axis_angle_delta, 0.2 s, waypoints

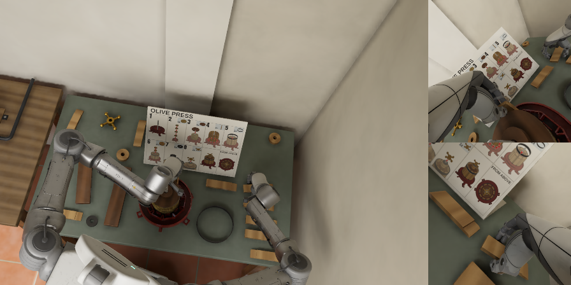R 690 -342 18, 0 0 -100, 91 40 0, 47, tips 13 19 134, 25 82 136, 7 83 136, -11 43 71. L 551 -18 202, -1 2 -100, -100 10 1, 5, tips 17 -39 134, 26 -60 136, 8 -61 135, -11 -46 60. Base. Camera -9 -191 1769, 44 4 -90, 32 -94 11

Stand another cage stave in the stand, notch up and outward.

right position: 0.0 0.0 0.0; gripper: 4.8; thumb: 0.0 0.0 0.0; index: 0.0 0.0 0.0; ring: 0.0 0.0 0.0
left position: -0.1 0.1 -0.3; rotation: 0.85 0.52 0.10 0.2; gripper: 0.0; thumb: -0.3 -1.7 -0.6; index: -0.2 0.9 -0.3; middle: -0.2 0.8 -0.4; ring: 0.0 0.1 0.1
base: 0.0 0.0 0.0
